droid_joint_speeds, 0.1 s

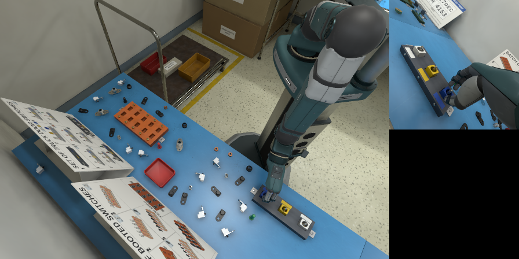R joints -62 56 127 -48 -1, 262 416 55, 7 12 -99, 45 88 14, 25, tips 15 27 124, 24 67 126, 6 68 125. Torso joints 857. Base. Camera 579 613 870, -10 -52 -85, -99 15 2

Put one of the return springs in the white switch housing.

[0.00, -0.23, 0.13, 0.09, 0.00, 0.74, 0.000, 0.000, 0.000, 0.000, 0.000, 0.000, 0.000, 0.000, 0.000, 0.001, 0.000, 0.000, 0.00]
